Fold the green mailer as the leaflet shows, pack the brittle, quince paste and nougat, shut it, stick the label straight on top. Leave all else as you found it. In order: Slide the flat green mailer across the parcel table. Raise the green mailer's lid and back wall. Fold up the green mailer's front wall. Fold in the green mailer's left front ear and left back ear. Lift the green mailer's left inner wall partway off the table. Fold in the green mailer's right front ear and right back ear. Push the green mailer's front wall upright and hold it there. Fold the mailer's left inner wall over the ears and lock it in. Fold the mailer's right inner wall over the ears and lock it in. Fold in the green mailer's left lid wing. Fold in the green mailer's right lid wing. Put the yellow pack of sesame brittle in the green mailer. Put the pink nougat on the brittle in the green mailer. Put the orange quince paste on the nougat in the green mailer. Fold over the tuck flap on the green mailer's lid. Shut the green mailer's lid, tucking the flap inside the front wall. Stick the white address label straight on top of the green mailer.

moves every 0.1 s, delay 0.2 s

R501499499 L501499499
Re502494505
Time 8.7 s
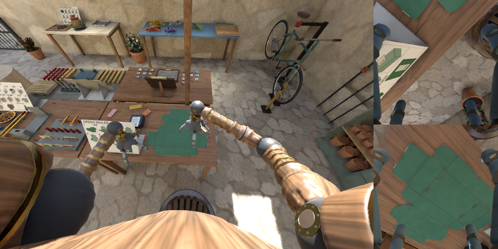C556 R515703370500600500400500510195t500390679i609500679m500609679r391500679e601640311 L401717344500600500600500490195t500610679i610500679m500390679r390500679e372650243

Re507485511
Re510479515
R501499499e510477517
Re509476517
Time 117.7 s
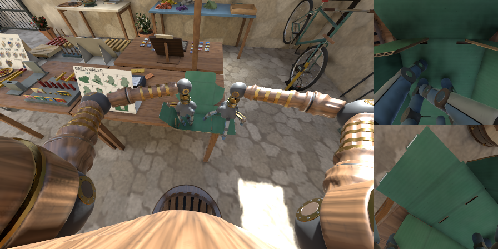C556 R563677377495600500401495512195t500371666i628500667m500627667r371500666e644580314 L501677382506600498438505579000t500472661i529493689m499463691r468496690e400601347

R499499499t500504503i499500500m500494504r498500498 Li506503501
Rt500505504m500494504 Li506504502
Rt500509505m500495503 Li505504501
Rt500506503m500495503
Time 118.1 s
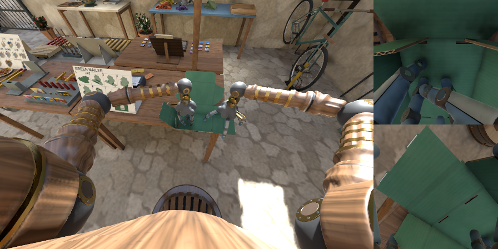C556 R562676377495600500401495512195t500378672i624500670m500621672r371500666e644579314 L501677382505600497439505579000t500472660i530493689m499464690r468496690e400601347

Rt500509505i501500500m500495503 Lt500499498i506505502
Rt500507503i501500500m500493504 Li504505502m500503499
R500499499501500501500t500507503m500495503 Lt500500499i506505502
Rt500505501m500494502 Lt500500501i507505502
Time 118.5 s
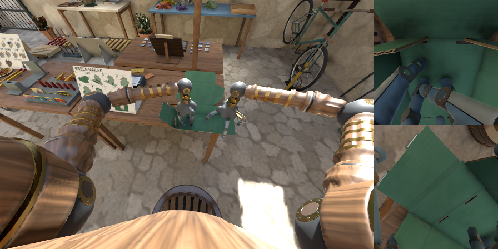C556 R562676377495600500401495512195t500386676i625500669m500615676r371500666e644579314 L501677382505600497438505579000t500472660i530493689m499464690r468496690e400601347

Rm500495501 Lt500499500i505506501
Rm500493500 Lt500499499i508506502
Lt500497497
Rt500501500m500494500 Lt500498498
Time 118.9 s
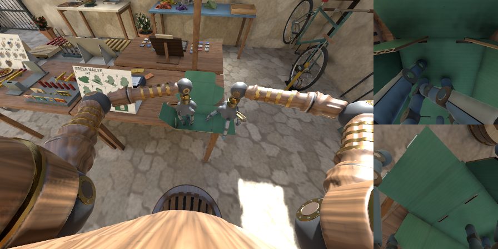C556 R562676377494600501401494512194t500394679i626500669m500608679r371500666e645580313 L501677382505600497438505579000t500473661i530494689m499465690r468496690e400601347

Rm500495500 Lt500500499i509506501
Rm500493500 Lt500499499m500502500
R499500499500500501500m500495500 Li510506501
Rm500494500 Lt500494495i511506501
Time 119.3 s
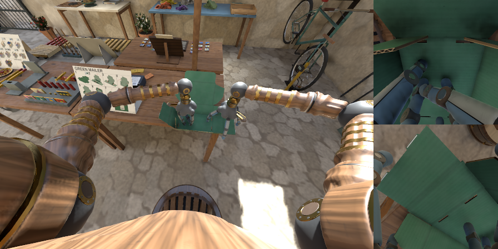C556 R562676377494600501401494512186t500395679i626500669m500601679r371500666e645580313 L501677382505600497438505579000t500472660i530494690m499465690r468496690e400601347

R499499500t500501500m500496500 Lt500495496i512507501m500503500
Rt500502500m500494500 Lt500499499i512507501m500504499r501500500
Rt500506500 Lt500499499i513507501
R499500499t500511500m500494500 Li513507500m500504499
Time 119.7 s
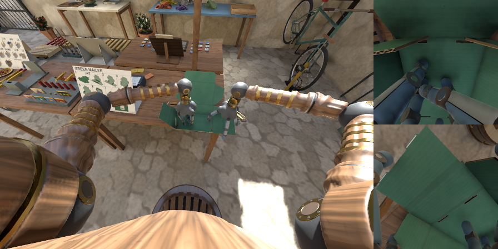C556 R562676377493600501401493512178t500396679i626500669m500594679r371500666e645580312 L501677382506600498438505579000t500471660i529494689m499463691r467497690e400601347

R498500499500500501500t500512500m500495500 Lt500499499i513507500m500503499
Rt500511499m500494500 Li511507500
Rt500508500m500490500 Li511507502r498500500
Rt500507500m500494500 Lm500501500
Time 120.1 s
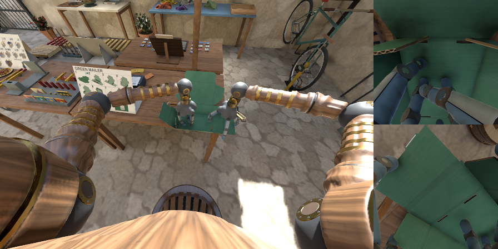C556 R562676377492600501401492512161t500407679i626500669m500588679r371500666e645580312 L501677382505600497438505579000t500472660i532494687m499464690r468497690e400601347

R498499500t500507500m500495500 Li509507503m500501500
R498499500500500501500t500507500m500495500 L499509499i508507503r498500500
Rt500508500 Li508507504
R498499500t500508500m500493500
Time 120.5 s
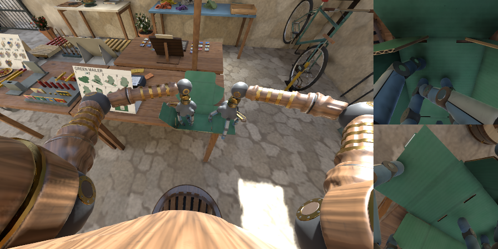C556 R562676377492600501401492512144t500416679i626500669m500580679r371500666e645580312 L501677382506600498438505579000t500472660i533495687m499463690r469497689e400602347

R497499500500500501500t500508500e499497502
R497499500t500507500m500493500e499500501 Li514507504r501500500
R497499500500500501500t500507500m500490500e499501501 Li512507503m500503500
Rt500510500m500493500e500501500 Li511507503
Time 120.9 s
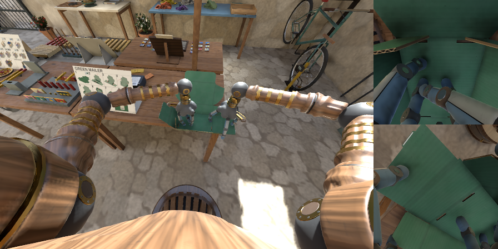C556 R561676377490600501401490512128t500426679i626500669m500574679r371500666e645580312 L501677382506600497438505579000t500472660i532495688m499463690r467497689e400601347

R497499500500500501500t500510500m500495500 Li510507503m500504499
Rt500505500m500495500 Lm500505499
Rt500503500m500495500 Li508507502
Rt500502500i497500502m500498500r502500502 Lt500499499i511507502
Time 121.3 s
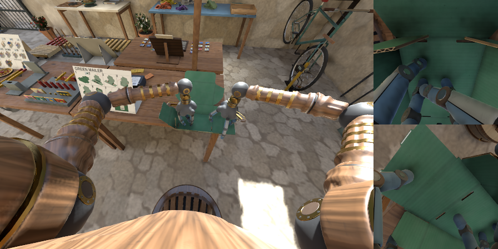C556 R560676377489599501401489512109t500437679i626500669m500566679r371500666e645581312 L501677382505600497438505579000t500473661i532495689m499463691r468497689e400601347

Rt500509498i487500506m500489498r512500506 Li507507501m500504499
Rt500517496i474500510m500478495r524500511 Li511507502
Rt500523493i464500511m500469490r535500512 Lt500499499
Ri469500508m500476492r529500509 Lm500503499
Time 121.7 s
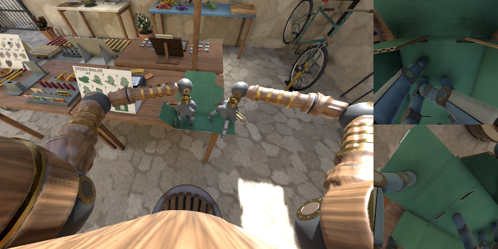C556 R560676377489599501401489512100t500441679i624500670m500561679r372500667e646581312 L501677382505600497438505579000t500473661i531495689m499464691r468497689e400601347

Rt500519496i470500509m500479495r531501511 Lt500500499
Rt500512500i481500505m500489500r520501509 Li511507502
Rt500507501i487500503m500495502r515501507 Lt500497497m500501500
R500500500t500488505i490500499m500513506r513500501 Lt500497498i512507502m500501500
